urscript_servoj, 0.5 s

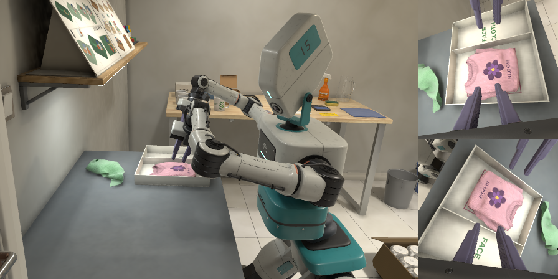R joints 105 88 -79 109 110 -93 -81, 401 -379 120, 25 31 -92, 92 23 33, 36. L joints 102 -1 -81 89 87 -70 1, 423 -203 113, 23 -48 -84, -97 -2 -25, 30. Torso joints 194. Base. Camera 451 1064 632, -10 -94 -33, -99 9 5
servoj([1.8375, 1.5315, -1.3817, 1.9053, 1.9273, -1.6268, -1.4055]) # right
rq_move(183) # right
servoj([1.7727, -0.0101, -1.4199, 1.5596, 1.5108, -1.2173, 0.0147]) # left
rq_move(195) # left
set_torso([0.194])
set_base([0.000, 0.000, 0.0000])

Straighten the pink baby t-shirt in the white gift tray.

servoj([1.8720, 1.3453, -1.4399, 1.7013, 1.8670, -1.7382, -1.7722]) # right
servoj([1.6999, -0.0490, -1.4196, 1.3581, 1.5567, -1.1175, -0.0509]) # left
